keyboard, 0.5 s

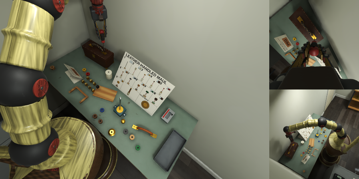R -164 578 758, 1 100 2, 93 -2 37, 31. Base. Camera 886, 10 87 49, 99 -12 0

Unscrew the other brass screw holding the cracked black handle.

> w2 i1 e59 j1 x9
